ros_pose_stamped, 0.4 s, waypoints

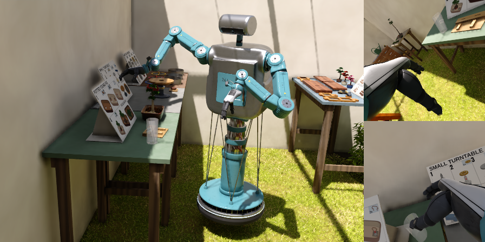R 376 -622 218, 87 11 -47, 13 -99 0, 77, tips 15 0 124, 21 93 125, 4 92 125. L 395 109 121, 0 0 -100, -100 0 0, 96, tips 15 12 123, 21 -106 124, 4 -106 125. Base. Camera 2160 906 678, -81 -50 -30, -53 84 4
right_pose: {position: {x: 0.3756, y: -0.6219, z: 0.2182}, orientation: {x: -0.856, y: -0.056, z: -0.513, w: 0.033}}
right_gripper: {position: 0.0773}
right_thumb: {thumb_x: 0.0147, thumb_y: 0.0002, thumb_z: 0.1243}
right_index: {index_x: 0.0207, index_y: 0.0928, index_z: 0.1253}
right_middle: {middle_x: 0.0037, middle_y: 0.0922, middle_z: 0.1252}
left_pose: {position: {x: 0.3948, y: 0.1088, z: 0.1205}, orientation: {x: 0.707, y: -0.707, z: -0.001, w: 0.001}}
left_gripper: {position: 0.0960}
left_thumb: {thumb_x: 0.0152, thumb_y: 0.0120, thumb_z: 0.1231}
left_index: {index_x: 0.0212, index_y: -0.1057, index_z: 0.1242}
left_middle: {middle_x: 0.0041, middle_y: -0.1062, middle_z: 0.1253}
base: {forward: 0.0000, left: 0.0000, turn_left: 0.000}

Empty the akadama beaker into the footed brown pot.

finished: true
